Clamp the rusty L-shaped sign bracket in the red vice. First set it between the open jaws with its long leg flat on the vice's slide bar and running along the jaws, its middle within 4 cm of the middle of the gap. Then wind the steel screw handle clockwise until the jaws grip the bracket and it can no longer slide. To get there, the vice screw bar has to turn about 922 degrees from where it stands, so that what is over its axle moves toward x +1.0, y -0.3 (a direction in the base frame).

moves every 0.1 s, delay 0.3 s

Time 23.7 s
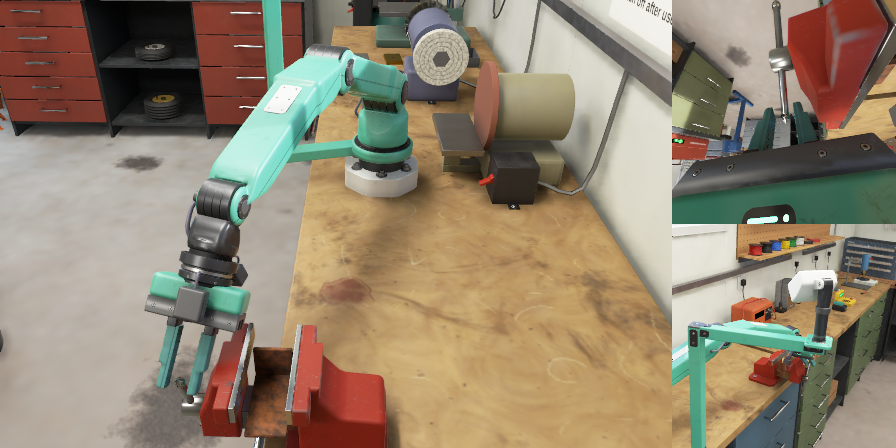C532 R450633378476578443597517482026

R502544543498502502500
R504558529496501502500
R504564512494501502500
R502563492492501502500
R501556475489502501500
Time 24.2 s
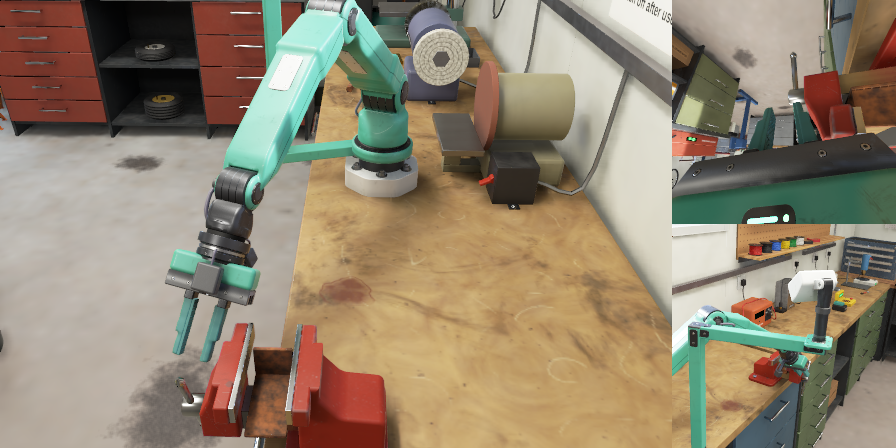C532 R451643397472576441596519480026

R500541469487502501500
R500526471486502502500
R499512480489501502500
hold
hold
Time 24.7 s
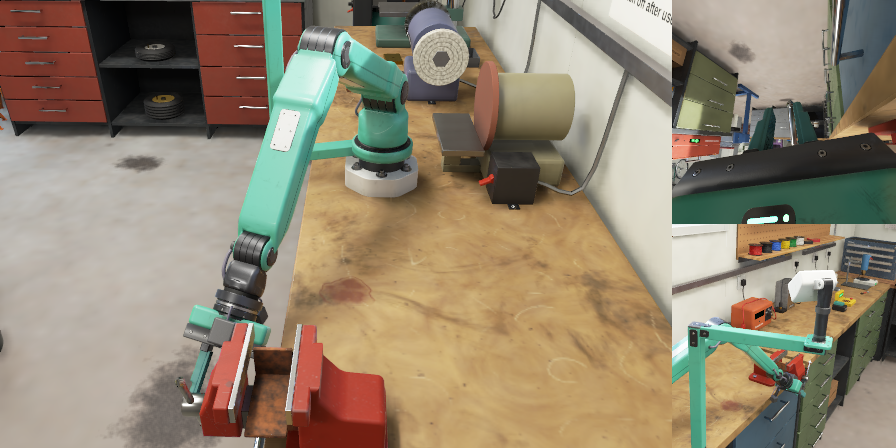C532 R451666391469566432595518475026

R500500499500500500474
R500500500500500500500
hold
hold
hold
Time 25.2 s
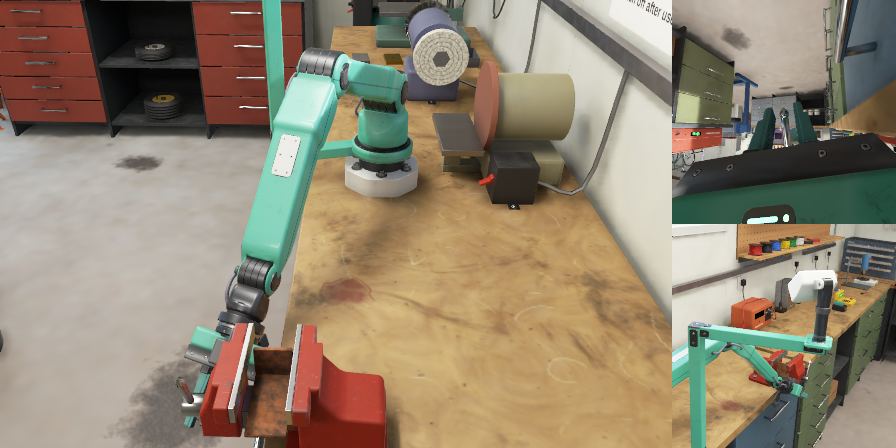C532 R451668388468561427595518473026

hold
R500500501
R500497508504500499500
R500491518510499498500
R501479528514499498500
R501466534513499498500
R501452529510499499500
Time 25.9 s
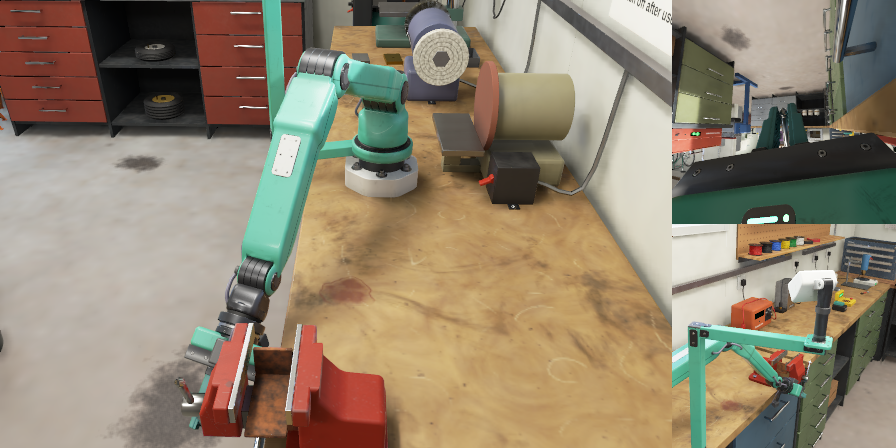C532 R451668389468562429595518474012

R500442518508499499500
R500437500506499499500
R499437483503499499500
R498441465500500499500
R497449450498500499500
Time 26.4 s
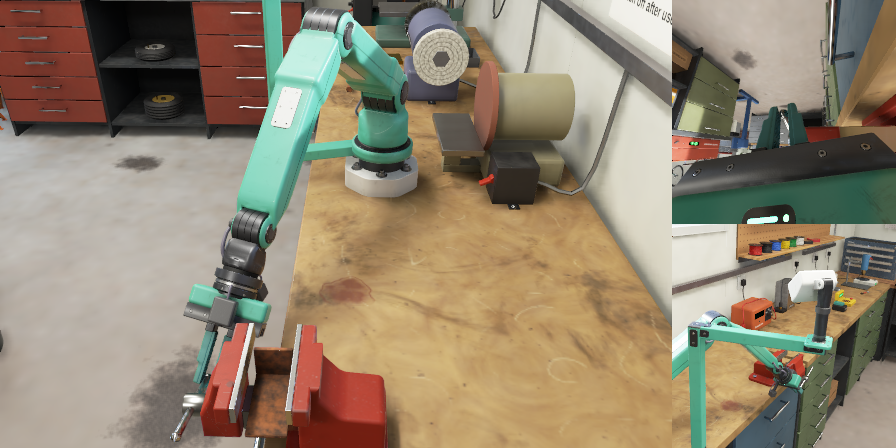C532 R452653400472576441596520480013

R497467444498500499500
R497485445498499499500
R498497453
R498504464498499500500
R499505475498499500513
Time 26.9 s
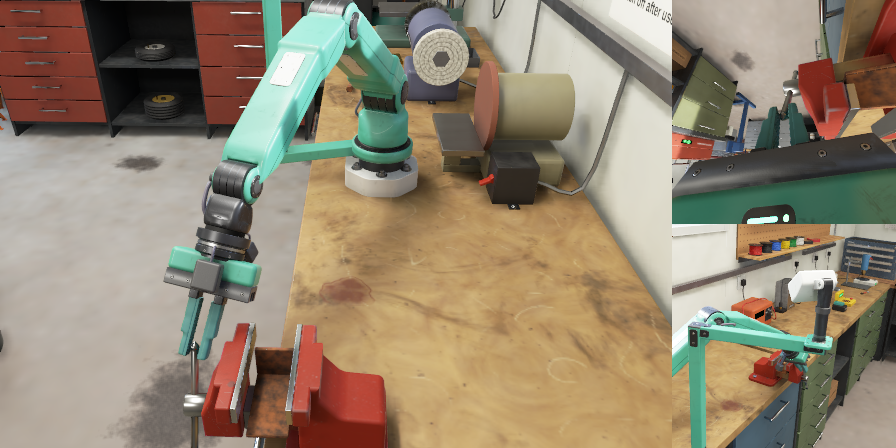C532 R452633386476580444597517482013

R499504486
R499502492
hold
hold
hold
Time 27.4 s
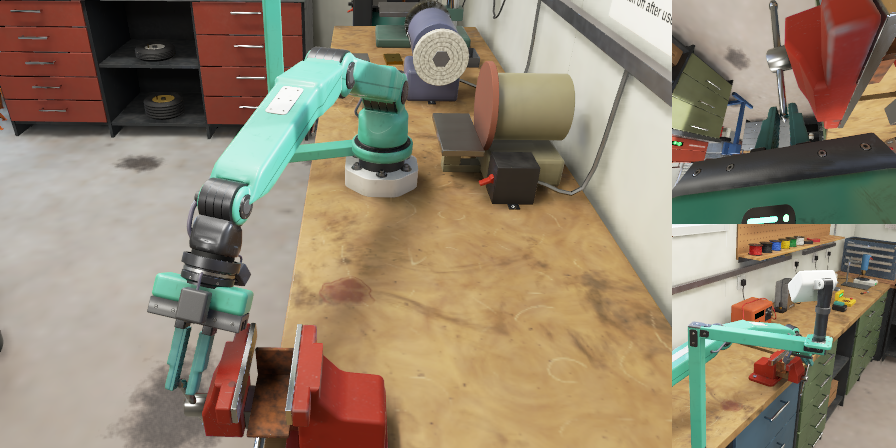C532 R452634374477580444597516483026

hold
R500500500500500500500
hold
R500500500
R500500501
R499498511
R498495523500501501500
R498495535499501502500
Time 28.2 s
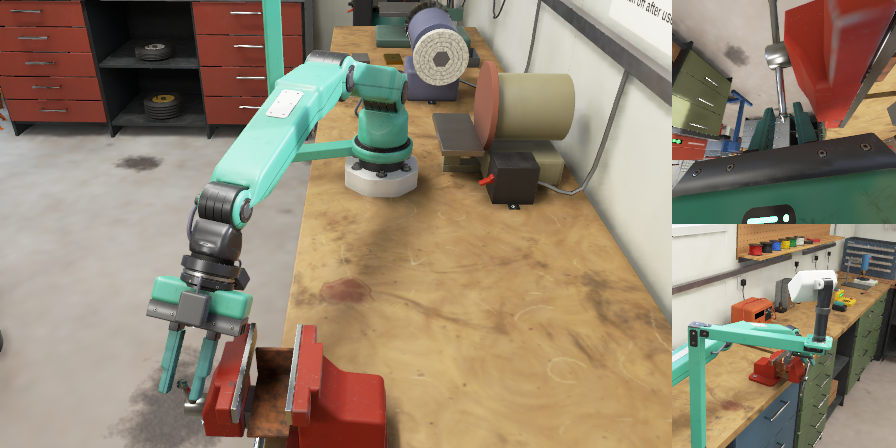C532 R451634374477579443597516483026

R499503543499501502500
R500512548499501502500
R501526548498502502500
R502541544
R503555531497501502500
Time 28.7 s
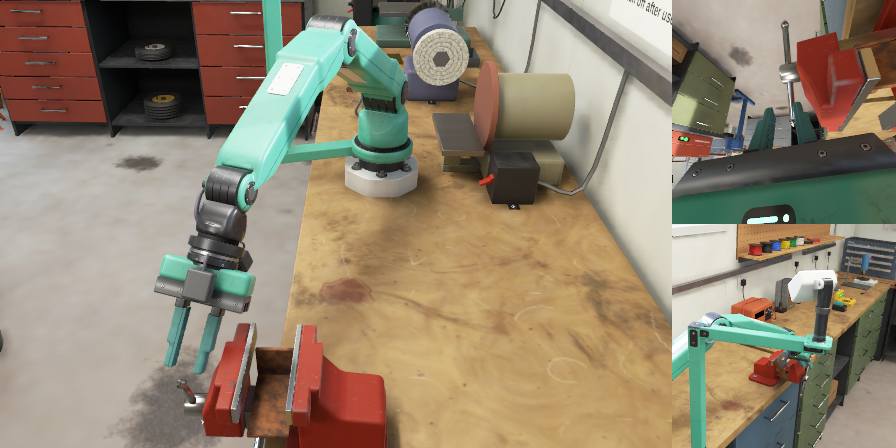C532 R451635387474578442597518482026

R504563514495501502500
R503563495492501502500
R502557478490501501500
R500544471489501501500
R499528472488501502500
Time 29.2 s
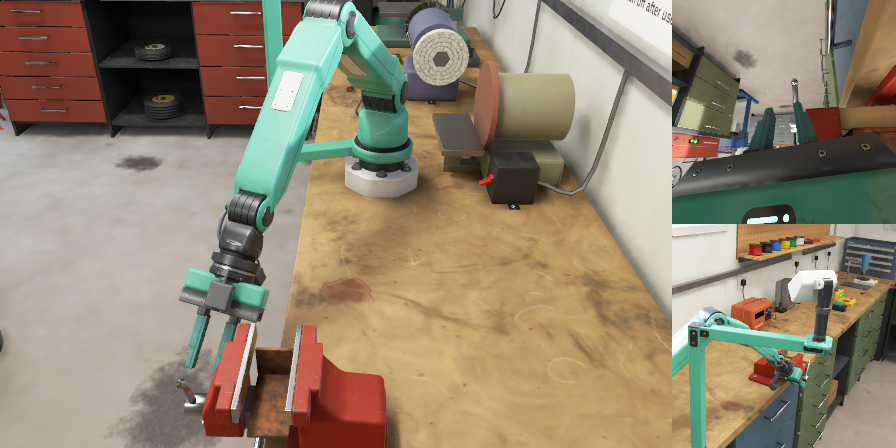C532 R452656398471573438596520479026

R499514481489501502500
R500505490493501501500
R500501496
R500500498499500500474
hold
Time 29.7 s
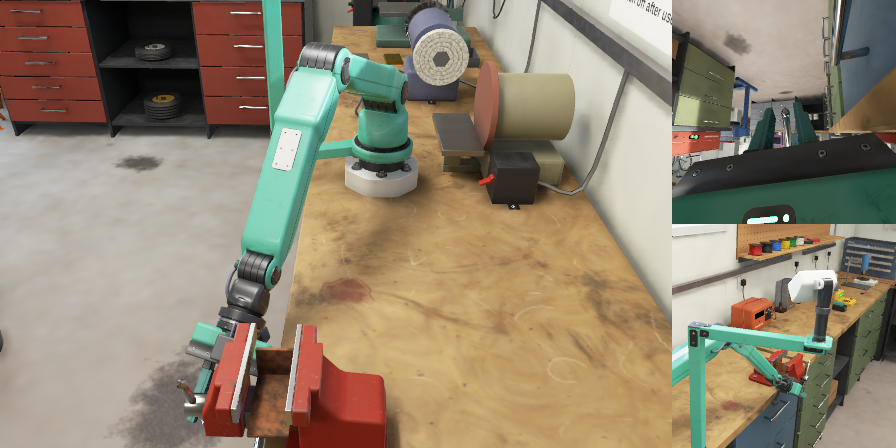C532 R452668389468562429595518474026

hold
hold
hold
R500497507504500499500
R500492517509499498500
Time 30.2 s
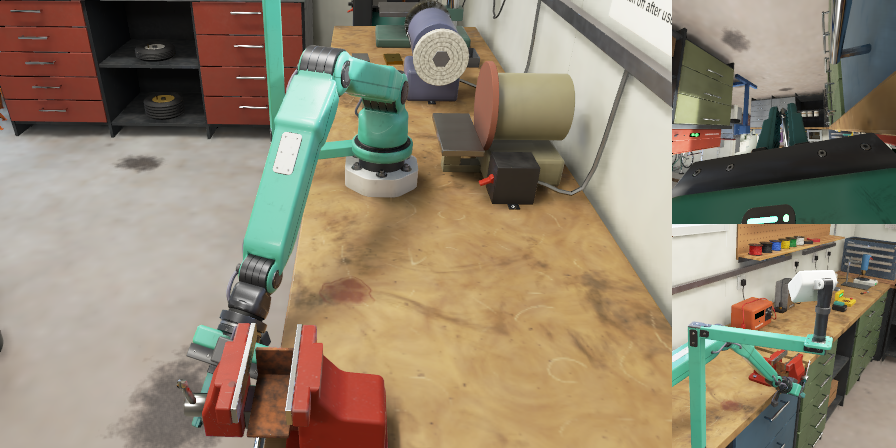C532 R452668388468562428595518474012

R501480526512499498500
R501467532512499498500
R501453528510499499500
R500442518508499499500
R499438501505499499500
R499437483503499498500
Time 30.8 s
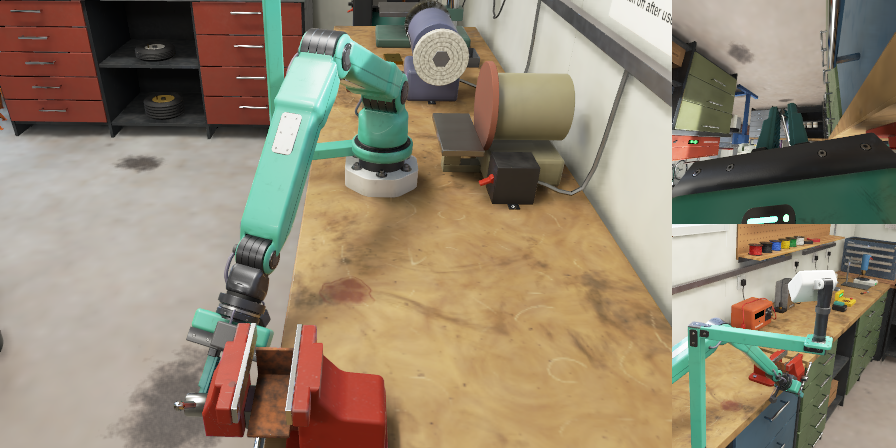C532 R452662397471572437596519478012

R498442466
R497449450498500499500
R497468445498499499500
R497486447499499499500
R498498454499499499500
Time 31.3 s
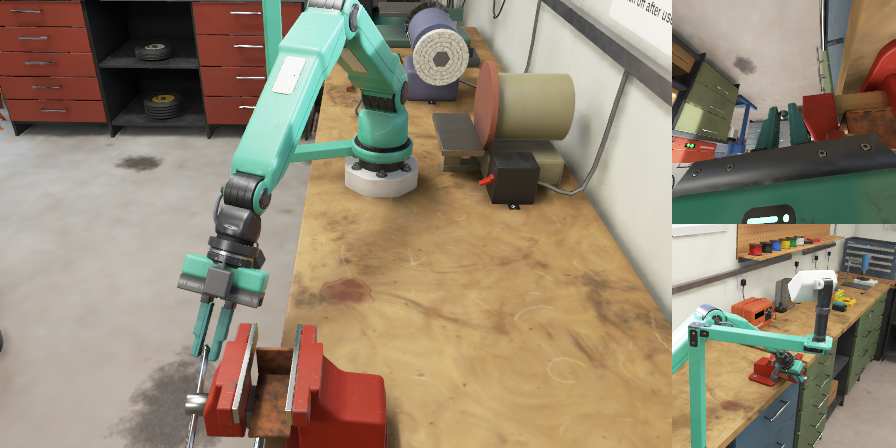C532 R453639395475579444597518482014

R498505463
R498507474498499500513
R499506485
hold
hold
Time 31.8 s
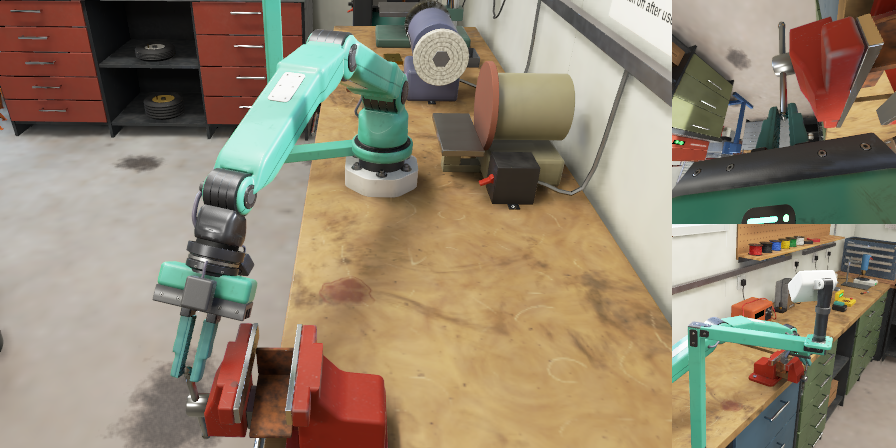C532 R452633377477580445597516483013

R499500499
hold
hold
R499497512500500501500
R498495525499501501500
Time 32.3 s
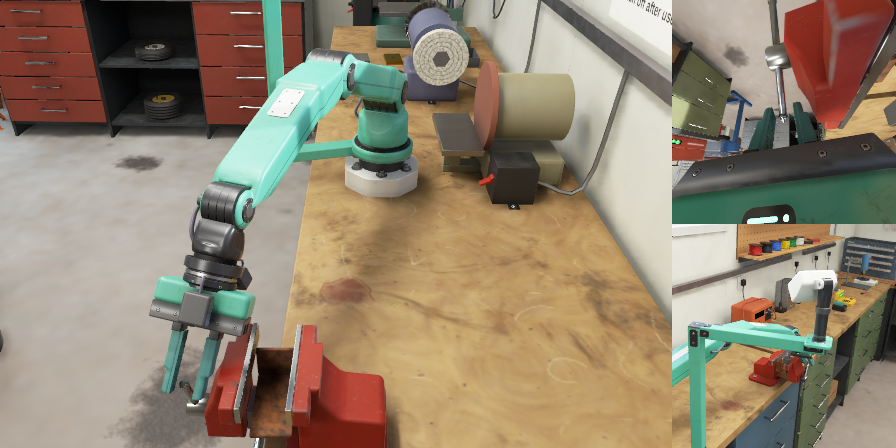C532 R452634374477579443597516483026

R498496538
R499505545499501502500
R500514549499501502500
R501529547499501502500
R503544542498502501500
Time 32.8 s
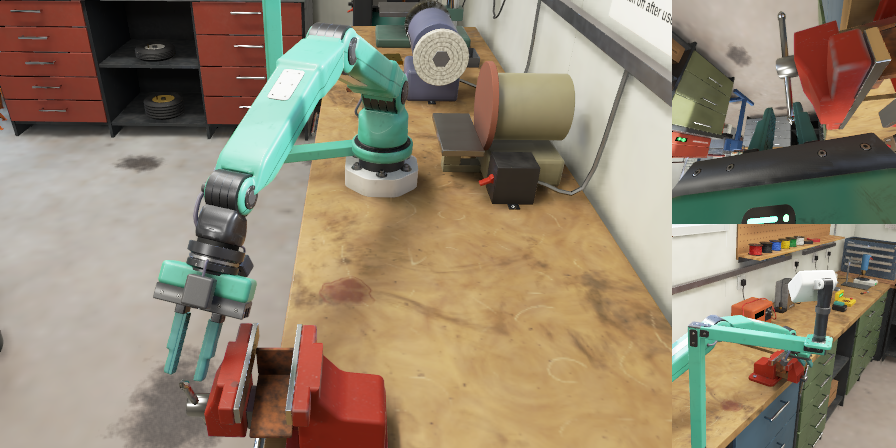C532 R451634384475578442597517482026

R504557528496502501500
R504564511494501501500
R502562491492501502500
R501555476490501502500
R500540471489501502500
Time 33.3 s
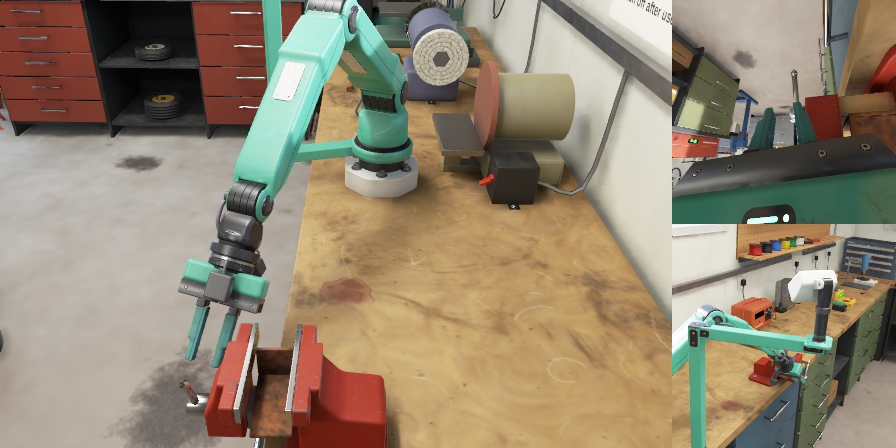C532 R453651399472574439596519479026

R499525474488501502500
R499512483490501501500
hold
hold
R500500499500500500474
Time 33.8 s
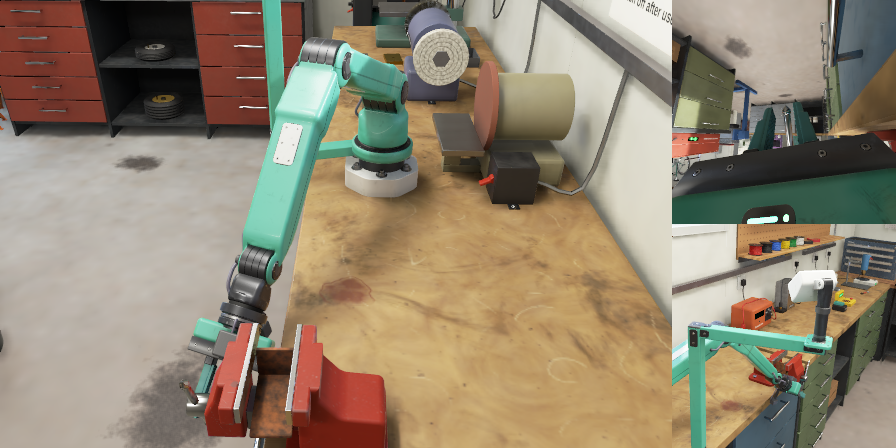C532 R452668389469564429595518475026

hold
hold
hold
hold
R500498505503500500500
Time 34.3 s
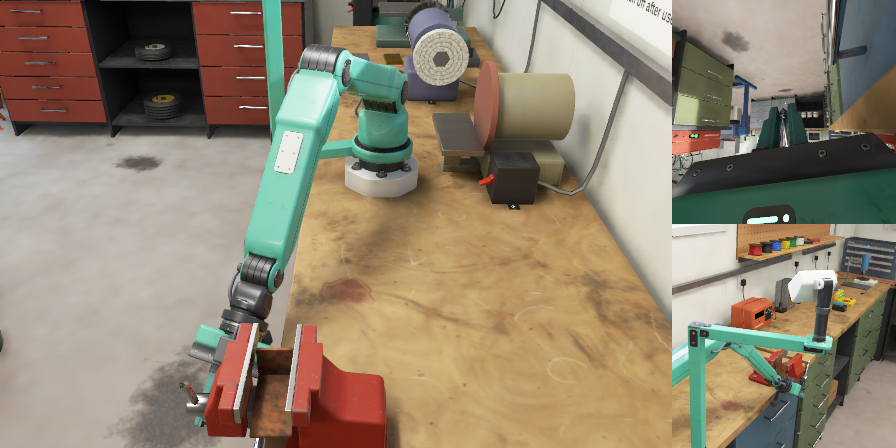C532 R453668388469562428595518474012

R500494511507499499500
R500484521510499499500
R501472530511499498500
R501460529510499498500
R501450523509499499500
R500449511506499499500
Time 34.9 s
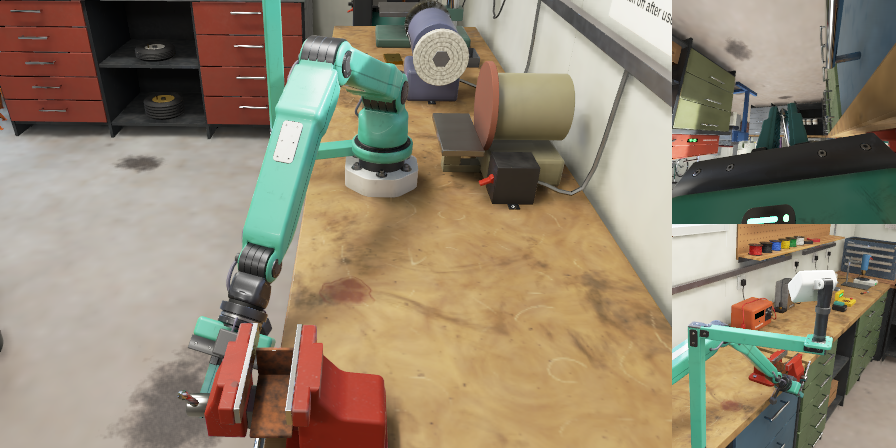C532 R453664394471570435596519477012

R500453501
R499463493
R499467490498501500500
R499473487498501500500
R499476486498500500500
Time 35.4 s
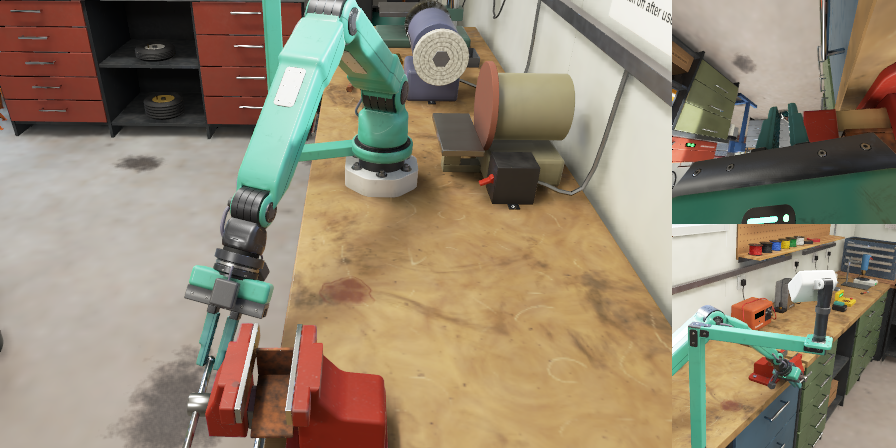C532 R454647400474577443596519481013

R499478484
R499477482496500501500
R499478482495500501500
R499481482
hold
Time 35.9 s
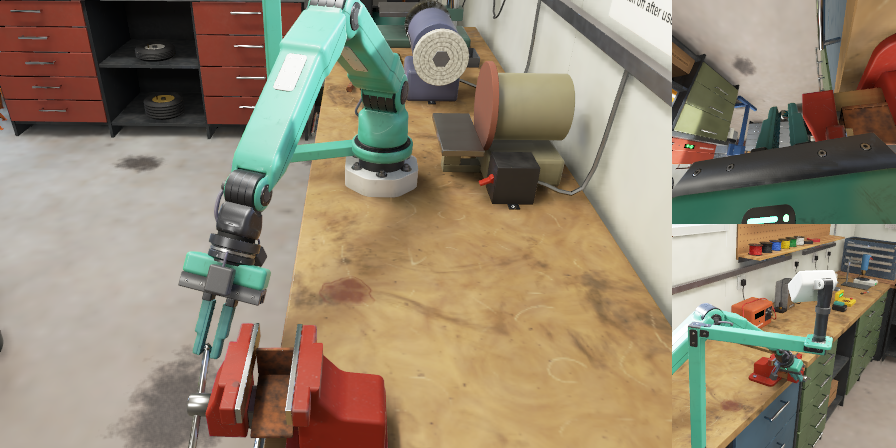C532 R454642398475580446597518482013

R499484486
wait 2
R499491493
R499499497493500503513
R499500499
R499501499
hold
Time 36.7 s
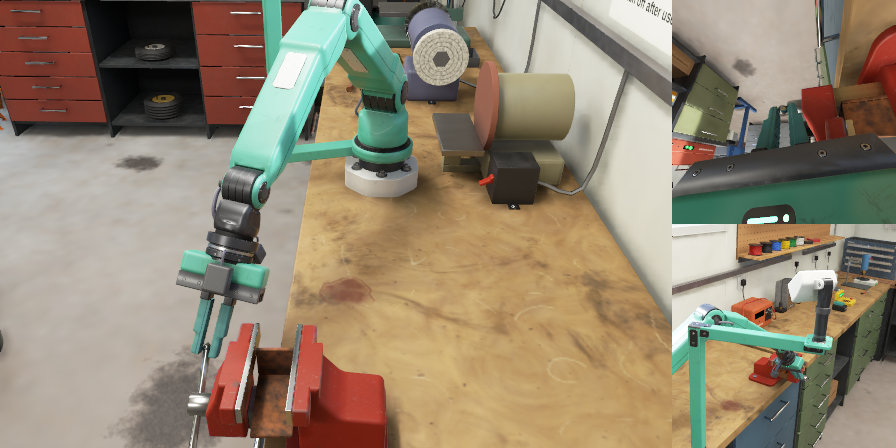C532 R454641397475580445597518482013

R500501501
R502495505
R503487509
R505476516
R505468521500501500514
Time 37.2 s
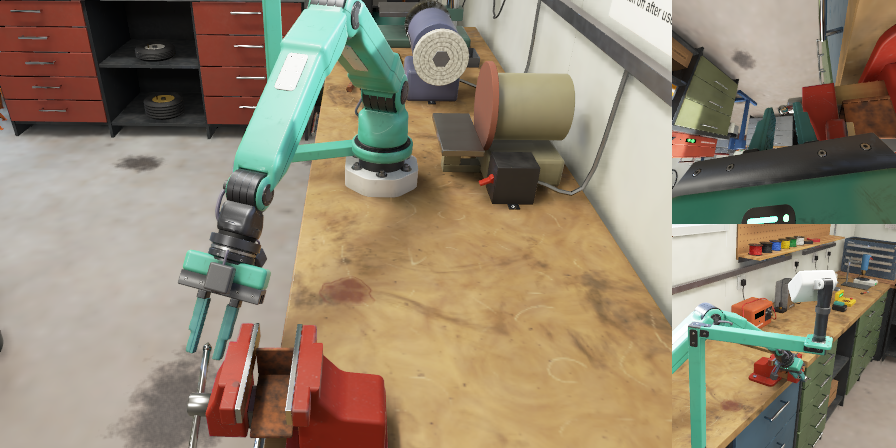C532 R453641397473577441596519481026

R504462523
R502461522500501500524
R501466518
R500473514501500501500
R499484508
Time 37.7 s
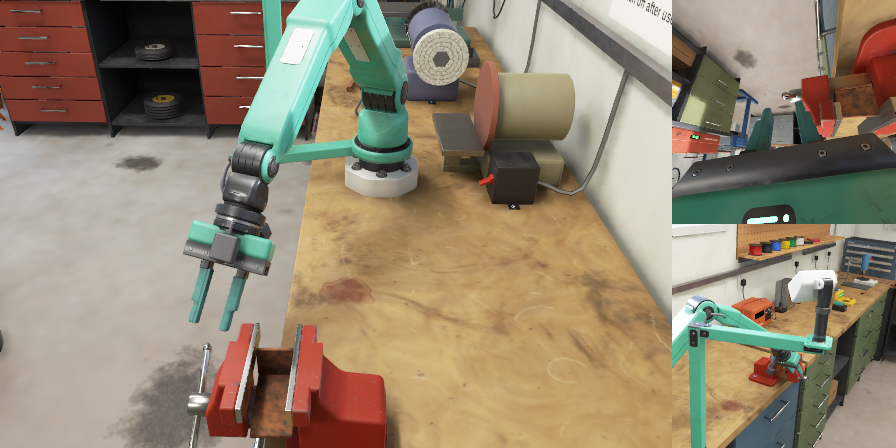C532 R455630404473576441596519480049

hold
hold
hold
hold
hold
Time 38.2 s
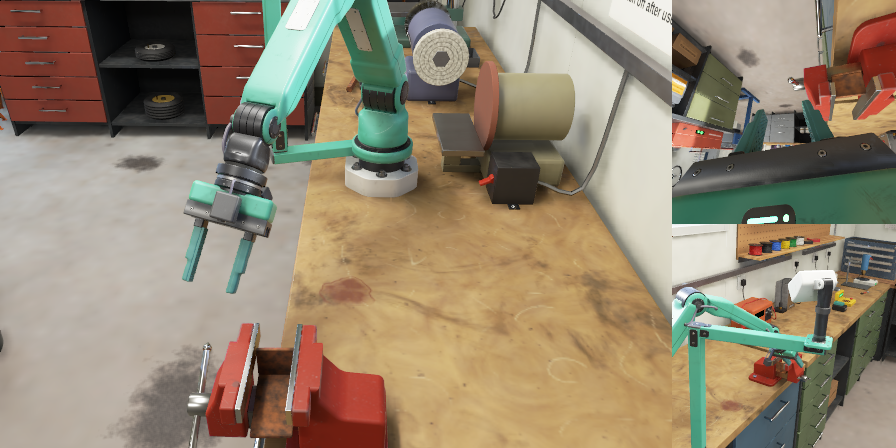C532 R455621409472577442596520480050

hold
hold
hold
hold
hold
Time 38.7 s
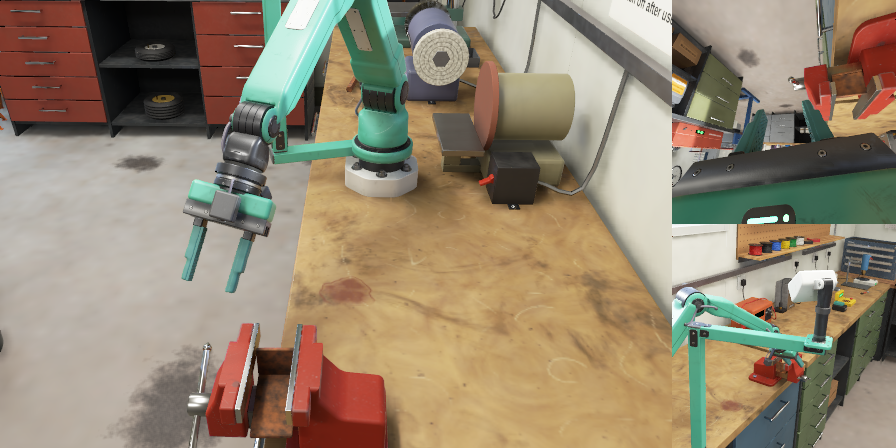C532 R455621409472577442596520480050

hold
hold
hold
hold
hold
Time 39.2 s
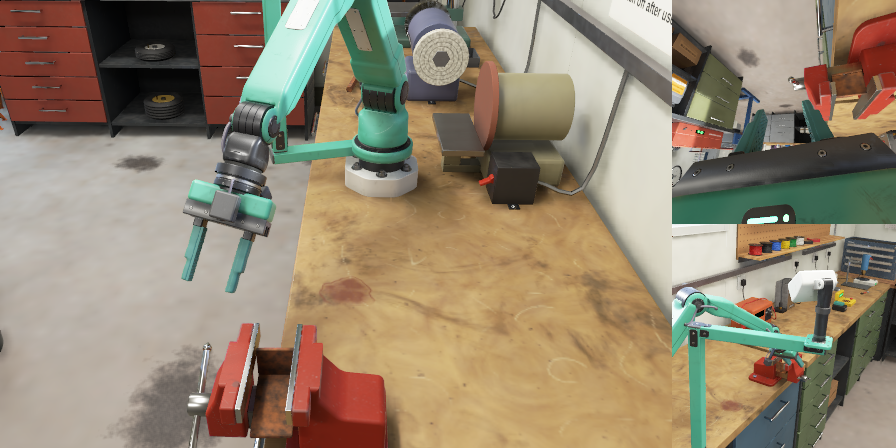C532 R455621409472577442596520480050

done
